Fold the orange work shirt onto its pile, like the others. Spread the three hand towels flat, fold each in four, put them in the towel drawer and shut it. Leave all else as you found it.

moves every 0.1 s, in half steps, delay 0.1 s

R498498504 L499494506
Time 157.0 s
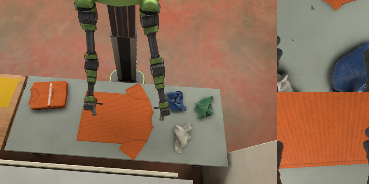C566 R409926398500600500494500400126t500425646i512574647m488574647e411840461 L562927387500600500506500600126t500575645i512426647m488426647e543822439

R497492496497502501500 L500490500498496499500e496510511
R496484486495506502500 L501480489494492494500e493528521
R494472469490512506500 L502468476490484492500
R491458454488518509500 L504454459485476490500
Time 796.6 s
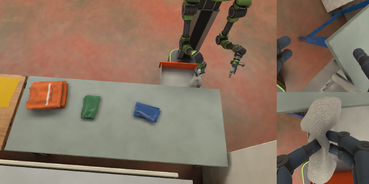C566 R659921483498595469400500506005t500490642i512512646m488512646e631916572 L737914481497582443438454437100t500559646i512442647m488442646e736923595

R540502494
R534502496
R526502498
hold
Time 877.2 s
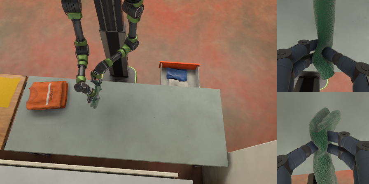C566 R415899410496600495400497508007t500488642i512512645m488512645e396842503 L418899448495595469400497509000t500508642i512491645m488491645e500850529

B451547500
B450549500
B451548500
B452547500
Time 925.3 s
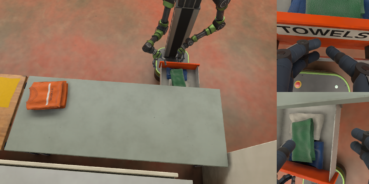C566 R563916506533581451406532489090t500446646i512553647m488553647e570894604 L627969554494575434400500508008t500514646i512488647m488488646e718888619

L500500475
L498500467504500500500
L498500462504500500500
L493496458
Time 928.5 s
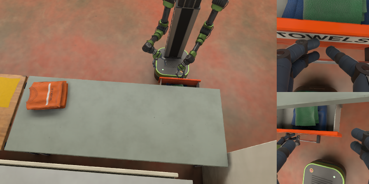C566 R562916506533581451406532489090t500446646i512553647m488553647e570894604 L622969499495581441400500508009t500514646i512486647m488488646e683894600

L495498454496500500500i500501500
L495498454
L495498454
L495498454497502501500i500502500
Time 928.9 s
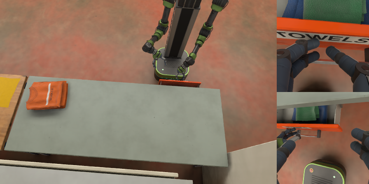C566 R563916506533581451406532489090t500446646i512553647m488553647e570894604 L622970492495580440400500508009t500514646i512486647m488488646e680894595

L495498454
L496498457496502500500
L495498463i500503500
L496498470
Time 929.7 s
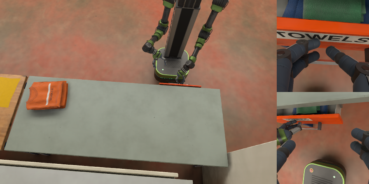C566 R562916506533581451406532489090t500446646i512553647m488553647e570894604 L621970483495579438400500509009t500514646i512488647m488488646e677892587

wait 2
L498498492
L498500487
L498500483497500501500
L496500482
L496500482496500500500
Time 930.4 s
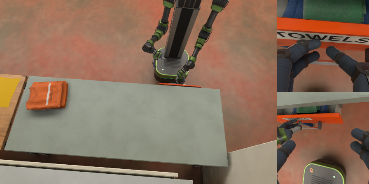C566 R563916506533581451406532489090t500446646i512553647m488553647e570894604 L621970481495578438400500508008t500514646i512489646m488488646e676892585

L496498482
L498498483496502500500
L497496485496502500500i500501501
L497496485495500502500
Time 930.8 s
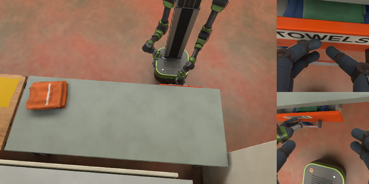C566 R562916506533581451406532489090t500446646i512553647m488553647e570894604 L621970479495577436400500508008t500514646i512489646m488488646e676891584

L498496483i500500501
L498498483496500500500
L496498482496502500500
L496498482496502500500
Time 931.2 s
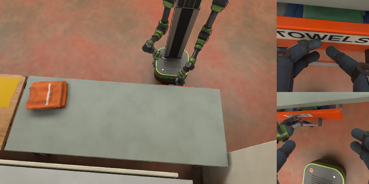C566 R562916506533581451406532489090t500446646i512553647m488553647e570894604 L621970477495575435400500508008t500514646i512489646m488488646e675891582

L496496482496502500500i500499501
L498496483
L498496483
L498496483
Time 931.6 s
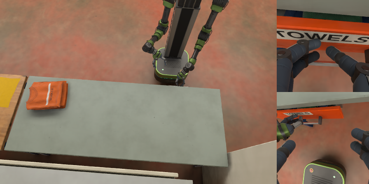C566 R562916506533581451406532489090t500446646i512553647m488553647e570894604 L620970475494574433400500509008t500514646i512488647m488488646e674890580

L498496483
L498496483
L497496480
L497496480i500499500
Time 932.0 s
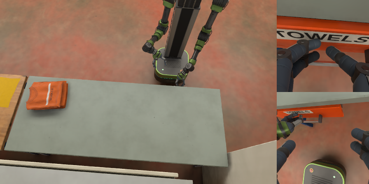C566 R562916506533581451406532489090t500446646i512553647m488553647e570894604 L620970473494574433400500509008t500514646i512488647m488488646e673889578

L498496483
L498496483
L498498487
L497496485
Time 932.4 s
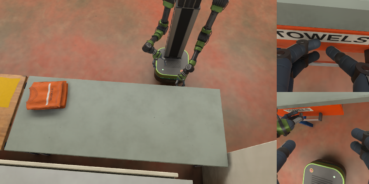C566 R562916506533581451406532489090t500446646i512553647m488553647e570894604 L620970470494574433400500509009t500514646i512488646m488488646e672889575

L497496480
L500498500500500500500i500499502
hold
hold
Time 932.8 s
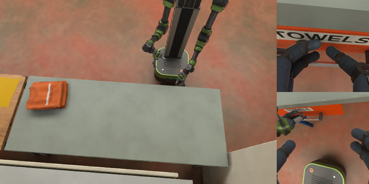C566 R563916506533581451406532489090t500446646i512553647m488553647e570894604 L620970470494574433400500508008t500514646i512489646m488488646e672889575

Li500498502
hold
hold
L501490510497500501500t500501499i500496501m500499500
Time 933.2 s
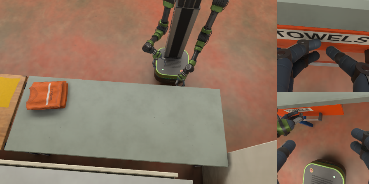C566 R562916506533581451406532489090t500446646i512553647m488553647e570894604 L620970470494574433400500508008t500514646i512489647m488488646e672889576

L503484524496500500500t500503499i500493501m500496500
L506476544493502501500t500504500i500493501
L511470559493502501500i500497499m500496500
L515462565493500501500t500505500i500497499m500495500
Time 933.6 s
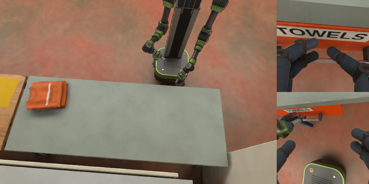C566 R562916506533581451406532489090t500446646i512553647m488553647e570894605 L620968475494572431400500509016t500516645i512483648m488485646e676892585

L516458563493500501500t500504500
L518456558491500500500t500509500i500492500m500491500
L520454554490500501500t500504500i500496500m500496500
L522450551490500501500t500511500i500489500m500489500
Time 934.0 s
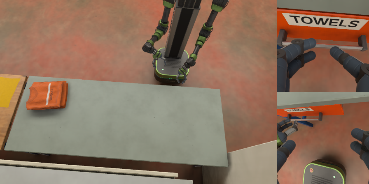C566 R562916506533581451406532489090t500446646i512553647m488553647e570894605 L623960486494569428400500509027t500523645i512479647m488479646e683894599

L522448551492500502500t500503500i500497500m500496500
L523446549491500500500t500511500i500489500m500489500
L523446549491500500500t500503500i500497500m500497500
L523448549491500500500t500511500i500489500m500489500
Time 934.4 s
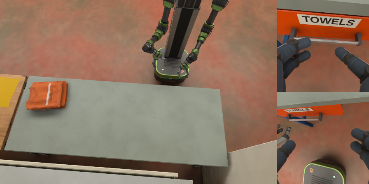C566 R562916506533581451406532489090t500446646i512553647m488553647e570894604 L627951494493565424400500509043t500531646i512471647m488471647e689894611

L523448549492500502500t500503500i500497500m500497500
L523448549492500502500t500510500i500489500m500489500
L523448549491500500500t500503500i500497500m500497500
L523448549491500500500t500511500i500489500m500489500
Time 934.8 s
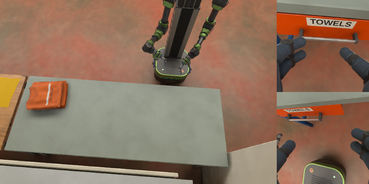C566 R562916506533581451406532489090t500446646i512553647m488553647e570894604 L631941503493561421400500509059t500538646i512463647m488463647e695893621

L523450549491500500500t500503500i500497500m500497500
L520456543493500501500t500510500i500489500m500489500
L515466531495500502500t500515500i500484500m500484500
L508480518m500485500
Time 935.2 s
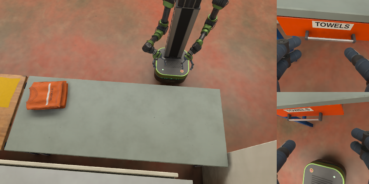C566 R562916506533581451406532489090t500446646i512553647m488553647e570894604 L635933511493558419400500509075t500546646i512455647m488455647e700890630

Li500490499
hold
hold
hold
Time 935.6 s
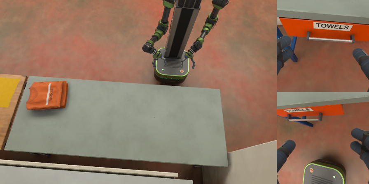C566 R562916506533581451406532489090t500446646i512553647m488553647e570894604 L636931512492557418400500509099t500559646i512442647m488442647e701890631

hold
hold
hold
hold
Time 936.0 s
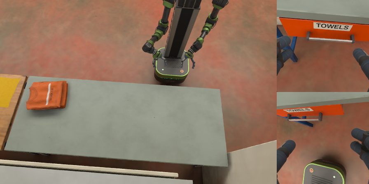C566 R562916506533581451406532489090t500446646i512553647m488553647e570894604 L636931512492557418400500509100t500559646i512442647m488442647e701890631

hold
hold
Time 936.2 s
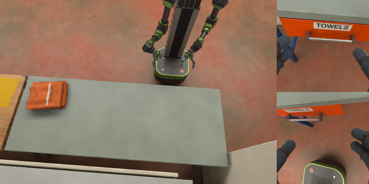C566 R562916506533581451406532489090t500446646i512553647m488553647e570894604 L636931512492557418400500509100t500559646i512442647m488442647e701890631

hold
hold
hold
hold
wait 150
done
